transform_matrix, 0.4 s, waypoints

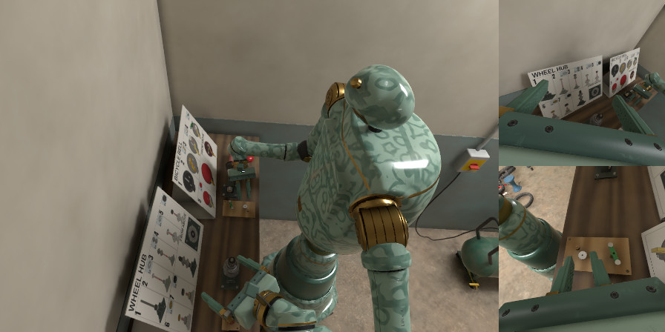R 328 -164 60, -18 69 -70, 97 26 1, 28. L 385 333 433, 68 -58 -44, -65 -76 0, 110. Base. Camera 383 608 1177, -5 -64 -76, -100 -1 8
right matrix: -0.190 0.966 -0.177 0.328 0.677 0.259 0.689 -0.164 0.711 0.011 -0.703 0.060; gripper: 0.028
left matrix: 0.341 -0.648 0.681 0.385 -0.284 -0.762 -0.582 0.333 0.896 0.005 -0.444 0.433; gripper: 0.110
base: 0.000 0.000 0.000

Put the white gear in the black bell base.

right matrix: -0.193 0.964 -0.183 0.319 0.678 0.266 0.685 -0.139 0.709 0.008 -0.705 0.025
